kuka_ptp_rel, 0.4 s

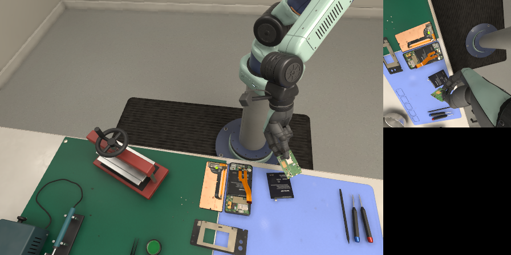R joints -107 33 -78 118 66 51 95, 336 381 117, 20 86 -46, -4 -46 -88, 0, tips 16 41 123, 23 54 125, 6 54 124, -11 43 56, -22 42 51. Camera 671 524 742, -24 -50 -83, -83 55 -9

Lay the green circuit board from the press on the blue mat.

PTP_REL {A1 5.91, A2 9.52, A3 9.05, A4 -13.52, A5 -3.51, A6 8.13, A7 -0.24}
